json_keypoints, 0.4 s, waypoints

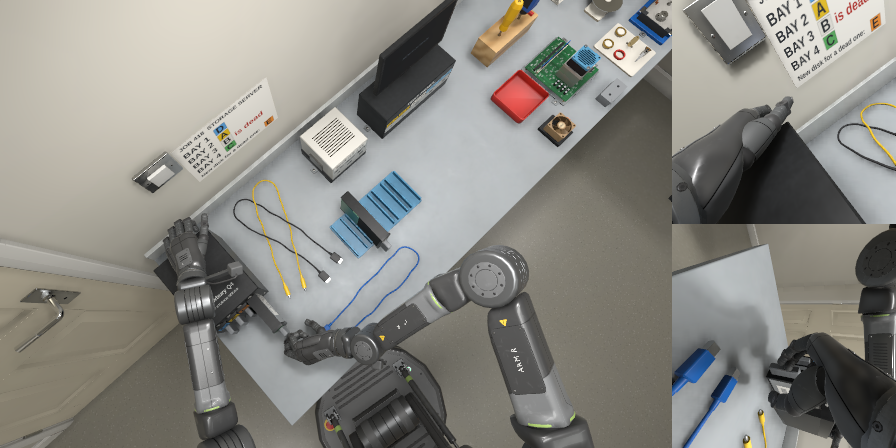R 432 42 56, 69 14 -71, -20 98 0, 39, tips 15 19 124, 23 74 125, 7 72 124, -10 40 66, -21 39 59. L 748 129 108, 30 -15 -94, -95 1 -31, 0, tips 65 -96 80, 23 -80 105, 5 -84 111, -13 -78 106, -32 -68 91. Base. Camera 420 -52 1069, 19 -12 -97, -54 -84 0
{"right": {"points": [349.8, 25.9, 141.7, 438.2, 13.5, 56.1, 426.6, 71.5, 56.2], "thumb": [15.4, 18.7, 124.4], "index": [23.4, 73.9, 125.2], "middle": [7.4, 71.9, 123.5], "ring": [-9.7, 40.2, 66.1], "little": [-21.3, 39.2, 59.3]}, "left": {"points": [711.7, 146.9, 220.9, 738.2, 128.9, 104.9, 757.3, 128.6, 111.0], "thumb": [64.9, -95.6, 79.8], "index": [23.1, -80.4, 104.9], "middle": [4.5, -84.2, 111.2], "ring": [-13.2, -78.4, 105.6], "little": [-31.6, -68.4, 90.9]}, "base": [0.0, 0.0, 0.000]}

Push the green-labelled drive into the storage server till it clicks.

{"right": {"points": [408.3, 36.3, 142.6, 497.0, 22.6, 57.5, 485.7, 81.8, 57.6], "thumb": [15.5, 18.7, 123.6], "index": [23.8, 74.5, 125.3], "middle": [5.4, 75.3, 125.6], "ring": [-9.8, 40.2, 65.5], "little": [-21.1, 39.2, 59.0]}, "left": {"points": [711.9, 146.9, 221.0, 738.7, 129.0, 105.0, 757.8, 128.7, 111.2], "thumb": [65.0, -95.6, 79.4], "index": [23.0, -80.0, 105.1], "middle": [4.5, -83.6, 111.1], "ring": [-12.9, -77.9, 105.9], "little": [-31.8, -67.7, 91.3]}, "base": [0.0, 0.5, 0.000]}
